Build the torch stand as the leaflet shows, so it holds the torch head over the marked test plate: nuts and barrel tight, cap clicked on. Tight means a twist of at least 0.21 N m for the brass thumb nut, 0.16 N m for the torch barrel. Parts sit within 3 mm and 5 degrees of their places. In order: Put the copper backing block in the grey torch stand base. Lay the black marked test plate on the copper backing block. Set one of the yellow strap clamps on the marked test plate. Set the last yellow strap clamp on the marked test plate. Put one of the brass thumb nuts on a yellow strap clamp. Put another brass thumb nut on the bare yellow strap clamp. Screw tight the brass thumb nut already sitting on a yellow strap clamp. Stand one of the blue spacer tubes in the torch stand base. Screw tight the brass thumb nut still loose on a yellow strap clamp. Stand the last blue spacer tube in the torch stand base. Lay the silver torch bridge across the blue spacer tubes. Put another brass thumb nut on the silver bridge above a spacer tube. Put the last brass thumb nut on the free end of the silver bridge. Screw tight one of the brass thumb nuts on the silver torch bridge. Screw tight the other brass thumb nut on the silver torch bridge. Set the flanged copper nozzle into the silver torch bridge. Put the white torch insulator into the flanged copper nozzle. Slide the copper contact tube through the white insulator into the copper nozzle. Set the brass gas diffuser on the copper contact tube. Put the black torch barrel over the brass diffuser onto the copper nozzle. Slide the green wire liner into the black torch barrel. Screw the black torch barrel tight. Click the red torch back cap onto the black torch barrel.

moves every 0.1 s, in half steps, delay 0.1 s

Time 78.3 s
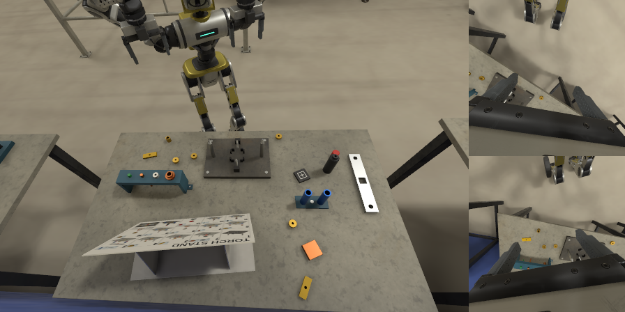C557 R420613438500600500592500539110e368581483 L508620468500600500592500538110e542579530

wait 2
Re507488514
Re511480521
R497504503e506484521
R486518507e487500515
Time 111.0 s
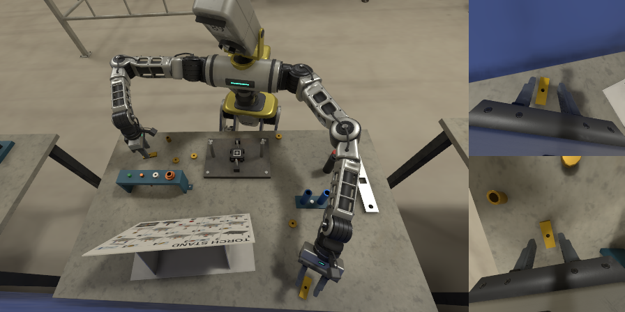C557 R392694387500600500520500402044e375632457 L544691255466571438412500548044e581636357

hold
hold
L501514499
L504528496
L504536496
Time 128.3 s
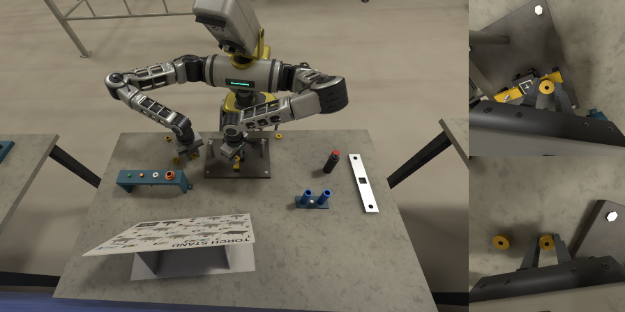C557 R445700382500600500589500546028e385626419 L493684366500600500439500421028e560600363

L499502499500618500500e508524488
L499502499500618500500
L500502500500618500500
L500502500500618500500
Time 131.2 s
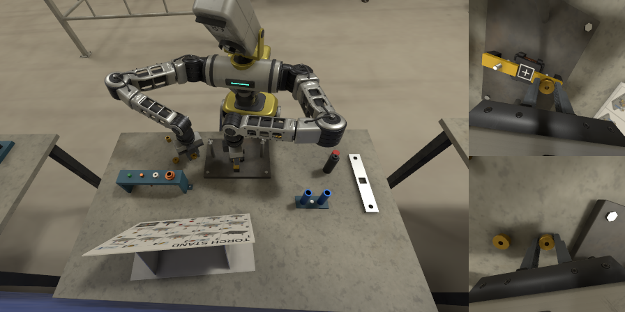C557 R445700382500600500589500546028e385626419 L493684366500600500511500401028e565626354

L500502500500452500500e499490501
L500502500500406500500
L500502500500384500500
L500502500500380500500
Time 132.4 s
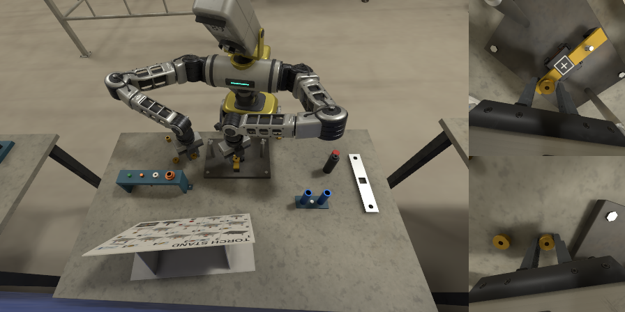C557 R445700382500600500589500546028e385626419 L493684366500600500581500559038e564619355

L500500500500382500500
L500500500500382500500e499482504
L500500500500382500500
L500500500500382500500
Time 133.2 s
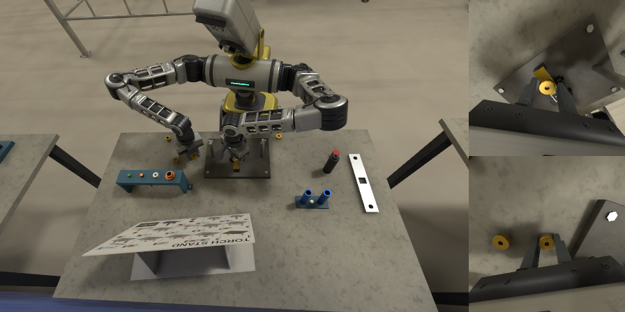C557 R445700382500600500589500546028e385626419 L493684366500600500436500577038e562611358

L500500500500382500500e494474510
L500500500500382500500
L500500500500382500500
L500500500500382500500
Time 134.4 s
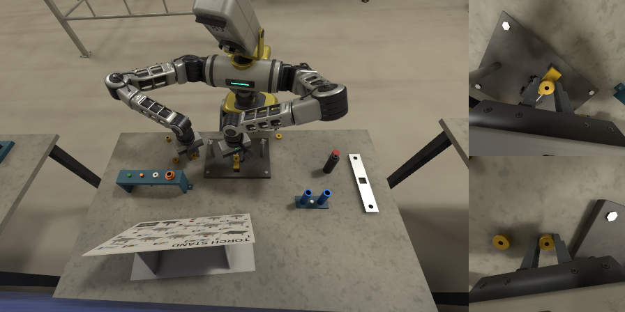C557 R445700382500600500589500546028e385626419 L493684366500600500404500473029e561606360

L500500500500622500500e507518493
L500500500500622500500
L500500500500620500500
L500500500500620500500
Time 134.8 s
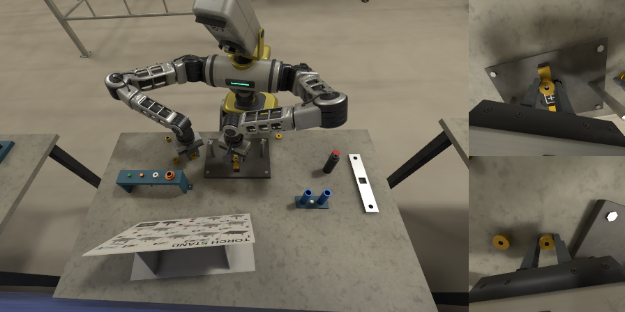C557 R445700382500600500589500546028e385626419 L493685366500600500413500549029e562611358

L500500500500620500500
L500500500500620500500e502518494
L500500500500622500500
L500500500500622500500
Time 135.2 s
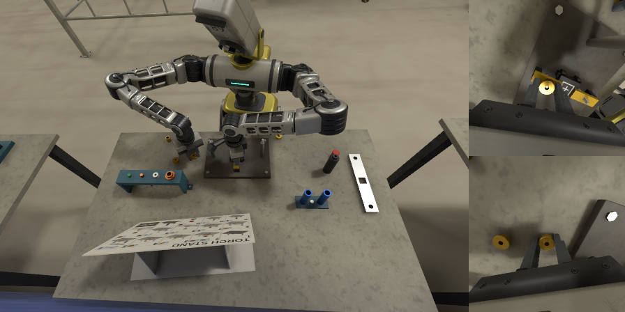C557 R445700382500600500589500546028e385626419 L493685366500600500493500600029e563615357

L501500499500620500500e503512497
L501500499500620500500
L501500499500620500500
L501500499500622500500
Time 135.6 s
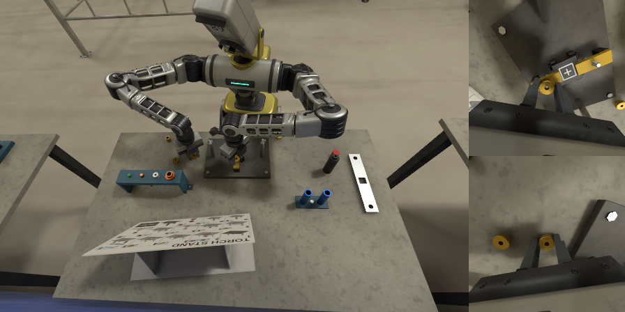C557 R445700382500600500589500546028e385626419 L493685366500600500574500568029e564619356

L500500500500622500500
L500500500500620500500e499508499
L500500500500620500500
L500500500500620500500
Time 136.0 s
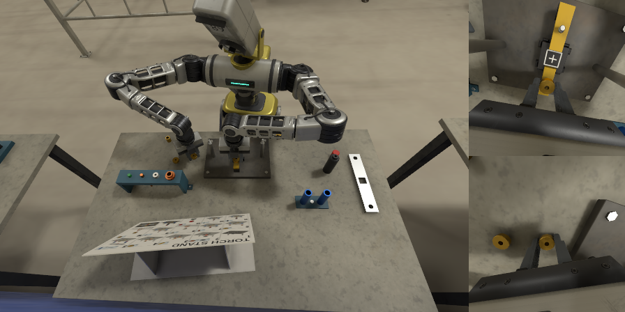C557 R445700382500600500589500546028e385626419 L493685366500600500599500485028e564622355

L500500500500622500500
L500500500500622500500
L500500500500620500500e501506499
L500500500500612500500
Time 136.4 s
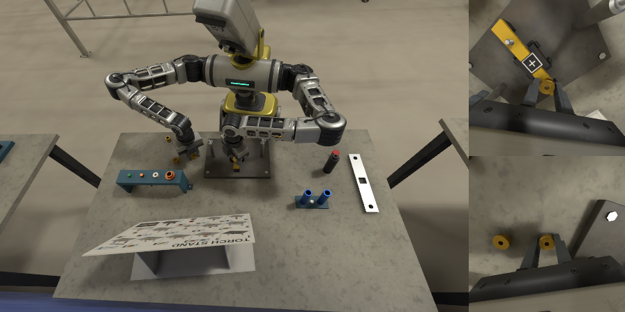C557 R445700382500600500589500546028e385626419 L493685366500600500550500414028e564625354

L501500499500572500500
hold
L501500499500504500500
hold
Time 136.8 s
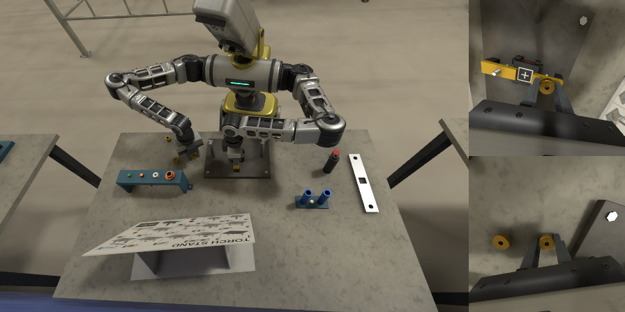C557 R445700382500600500589500546028e385626419 L493685366500600500499500400028e564626354

L501500499500492500510
L501500499500450500500
L500500500500404500500
L500500503500382500500e500484503
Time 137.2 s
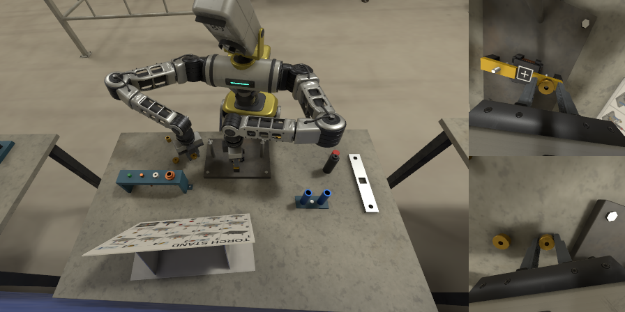C557 R445700382500600500589500546028e385626419 L493685366500600500513500401038e564626354

L500500503500380500500
L500498500500380500500
L500500500500380500500
L500500500500380500500e500484503
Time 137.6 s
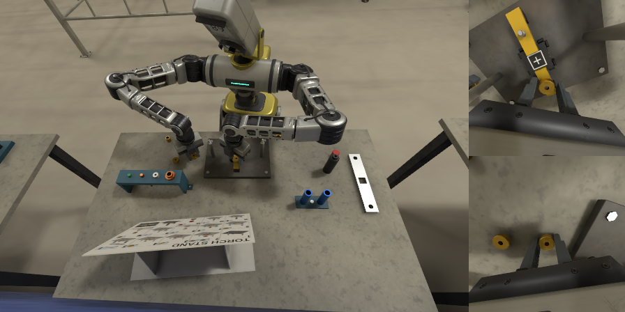C557 R445700382500600500589500546028e385626419 L493685366500600500578500438038e564623355

L500500500500380500500
L500500500500378500500
L500500500500378500500
L500500500499380501500e499482504
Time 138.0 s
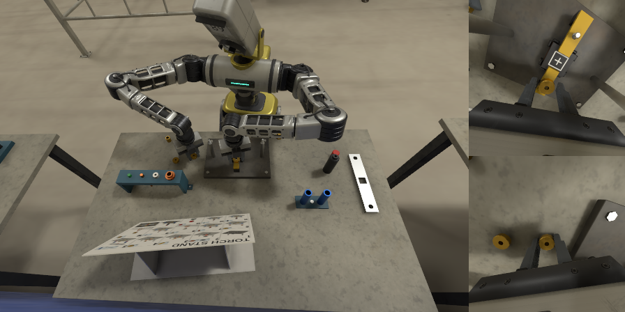C557 R445700382500600500589500546028e385626419 L493685366500600500598500521038e564621355

L500500500499380501500
L500500500501380501500
L500500500501380501500e498482506
L500500500500378500500
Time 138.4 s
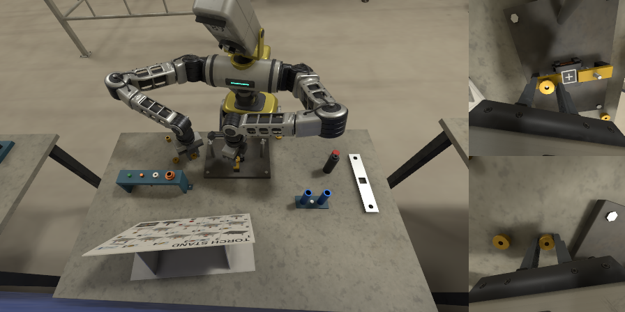C557 R445700382500600500589500546028e385626419 L493685366500600500534500594038e564618356

L499498501500378500500
L500500500500380500500
L500500500500380500500e496476507
L500500500500380500500
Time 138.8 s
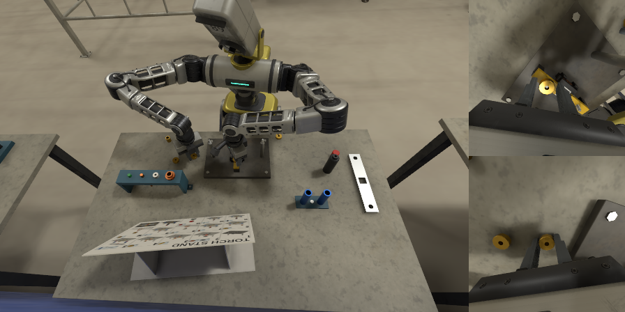C557 R445700382500600500589500546028e385627419 L493685366500600500448500586038e563614357

L500498500500380500500
L500500500500380500500
L500500500500380500500e494474510
L500500500500378500500
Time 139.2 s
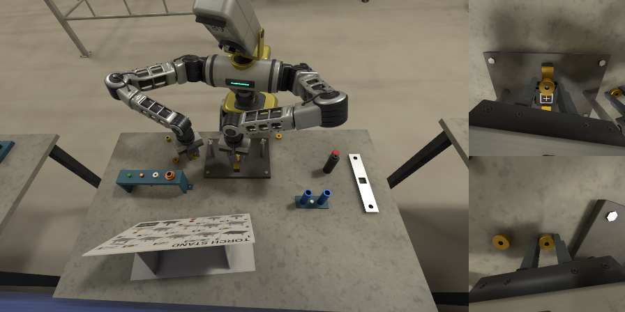C557 R445700382500600500589500546028e385626419 L493685366500600500401500514038e562609359

L500500500500378500500
L500500500500380500500
L500500500500396500462
L500500500500478500500
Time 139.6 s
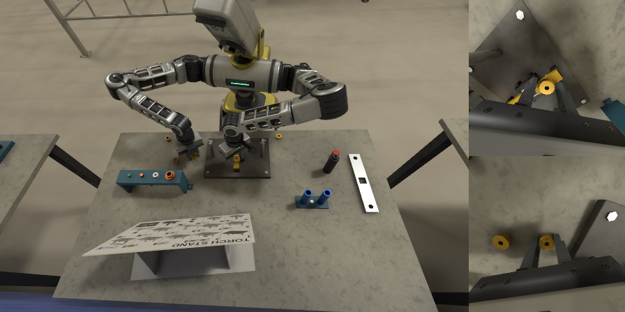C557 R445700382500600500589500546028e385626419 L493685366500600500427500431038e560603361

L500500500500568500500e505512494
L500500500500612500500
L500500500500620500500
L500500500500622500500
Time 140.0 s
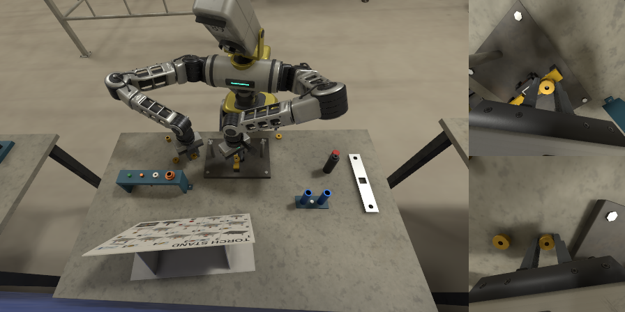C557 R445700382500600500589500546028e385626419 L493685366500600500412500452028e561605361

L500500500500622500500
L500500500500620500500e507518493
L500500500500620500500
L500500500500620500500
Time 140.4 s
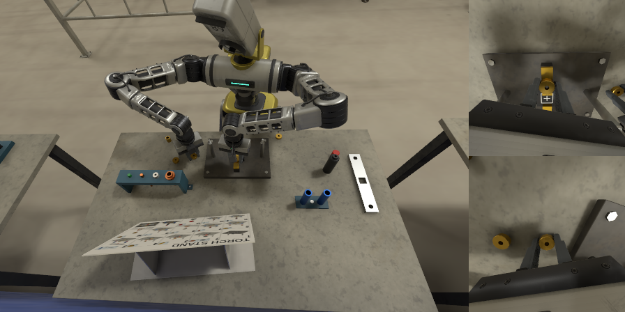C557 R445700382500600500589500546028e385626419 L493685366500600500408500538028e562610358

L500500500500620500500
L500500500500622500500
L500500500500622500500e504514496
L500500500500620500500
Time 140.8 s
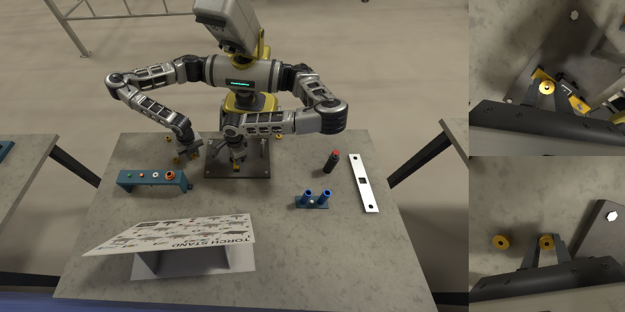C557 R445700382500600500589500546028e385626419 L493685366500600500461500592028e563615357

L500500500500620500500
L500500500500620500500
L500500500500622500500
L500500500500622500500e503510497
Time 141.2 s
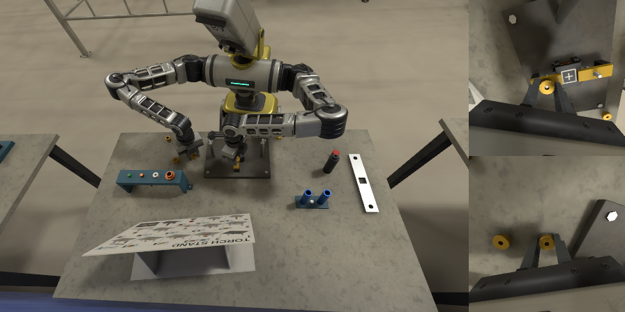C557 R445700382500600500589500546028e385626419 L493685366500600500556500583028e564619356

L500500500500620500500
L500500500500620500500
L500500500500620500500
L500500500500622500500
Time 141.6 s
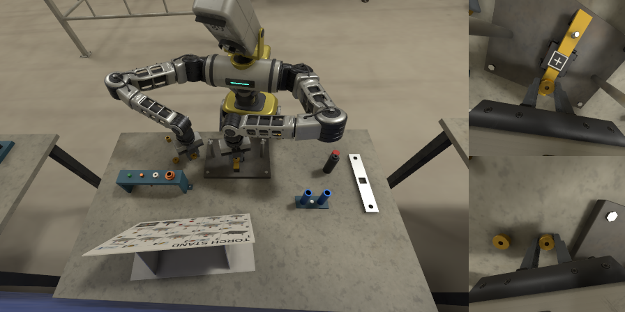C557 R445700382500600500589500546028e385626419 L493685366500600500598500519028e564622355

L500500500500622500500e501508499
L500500500500620500500
L500500500500620500500
L500500500500620500500
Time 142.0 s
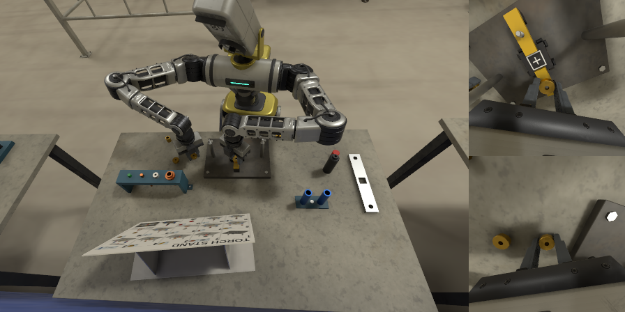C557 R445700382500600500589500546028e385626419 L493685366500600500569500427028e564624354

L500500500500614500500
L500500500500572500500e500502500
L500500500500526500500
hold
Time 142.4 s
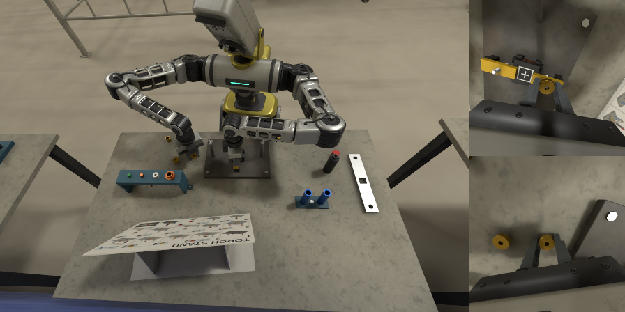C557 R445700382500600500589500546028e385626419 L493685366500600500501500400028e564627354

hold
L500500500500452500510
L500500500500402500500
L500500500500380500500e500484503
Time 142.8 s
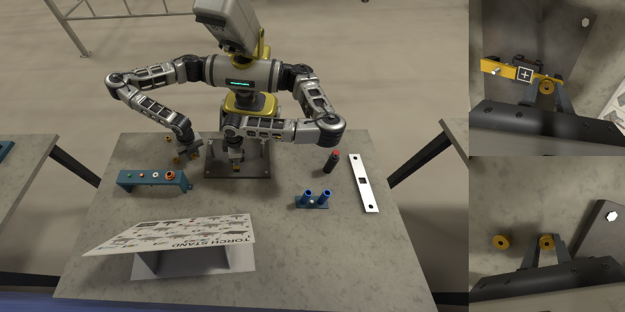C557 R445700382500600500589500546028e385626419 L493685366500600500512500401039e564626354

L500500500500380500500
L500500500500380500500
L500500500500380500500
L500500500500378500500
